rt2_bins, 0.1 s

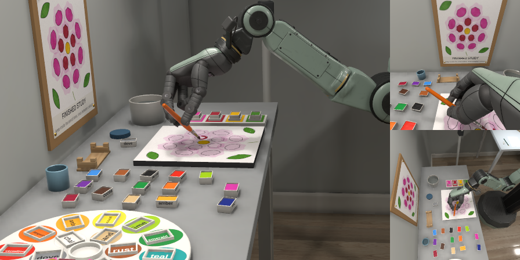R 695 226 89, 10 56 -82, 97 -22 -4, 6, tips 20 43 149, 31 66 150, 8 68 149, -14 52 68. Camera 356 1390 425, 25 -93 -29, -97 -24 -5

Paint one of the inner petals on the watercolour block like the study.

0 130 126 128 128 128 128 255 128 128 128 128 128 128 128 128 128 128 128 128
